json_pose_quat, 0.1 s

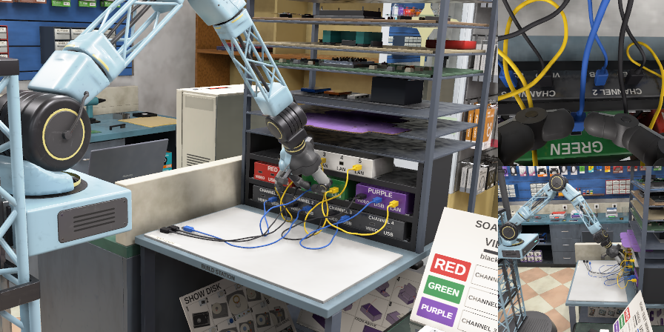R 897 23 130, 60 13 -79, -8 99 10, 8, tips 0 -19 158, 30 95 176, 0 13 160, -30 95 176. Base. Camera -443 -998 579, 71 67 -23, 69 -72 3
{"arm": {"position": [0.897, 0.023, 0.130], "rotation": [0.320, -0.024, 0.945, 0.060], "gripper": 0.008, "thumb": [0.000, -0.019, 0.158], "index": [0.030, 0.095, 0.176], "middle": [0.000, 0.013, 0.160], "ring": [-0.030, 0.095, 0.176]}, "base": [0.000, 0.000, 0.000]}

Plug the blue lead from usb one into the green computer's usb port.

{"arm": {"position": [0.900, 0.025, 0.127], "rotation": [0.346, -0.027, 0.936, 0.056], "gripper": 0.000, "thumb": [0.000, -0.009, 0.153], "middle": [0.000, -0.002, 0.152]}}
